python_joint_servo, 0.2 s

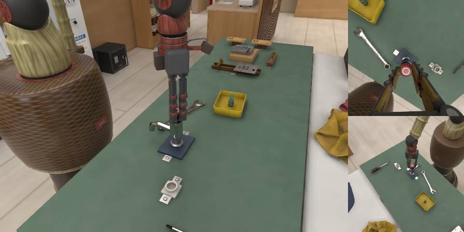R joints 4 6 37 103 0 34 142, 503 -33 951, -1 0 -100, 56 -83 0, 36. Torso joints 260. Camera 695 -522 1302, -31 76 -58, 94 35 -4
arm.servo_j([0.070, 0.099, 0.647, 1.798, -0.003, 0.598, 2.485])
arm.gripper.move(0.036)
torso.move(0.260)

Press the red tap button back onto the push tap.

arm.servo_j([0.067, 0.097, 0.648, 1.800, -0.016, 0.593, 2.499])
arm.gripper.move(0.056)
